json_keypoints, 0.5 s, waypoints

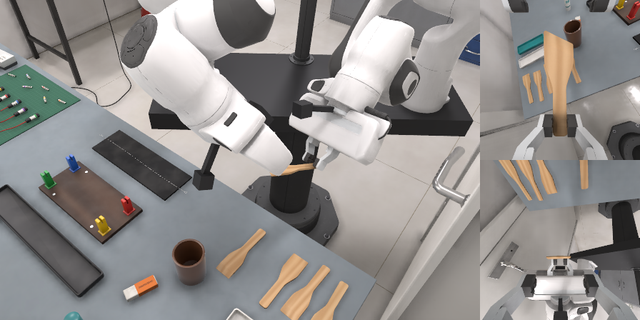R 623 -157 238, -11 58 -81, -80 -54 -28, 58. L 575 -58 181, 56 -46 -69, -80 -53 -29, 16. Camera 1083 -181 703, -69 -2 -72, -3 100 0
{"right": {"points": [635.7, -226.7, 334.2, 653.8, -135.9, 248.5, 591.7, -177.7, 226.5]}, "left": {"points": [508.2, -2.1, 263.5, 560.7, -67.4, 175.7, 589.6, -47.9, 186.1]}}

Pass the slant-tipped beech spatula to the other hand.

{"right": {"points": [632.4, -200.0, 296.5, 649.4, -109.0, 210.8, 587.8, -151.5, 188.9]}, "left": {"points": [508.2, -2.7, 263.5, 567.3, -63.6, 178.1, 583.2, -52.9, 183.8]}}
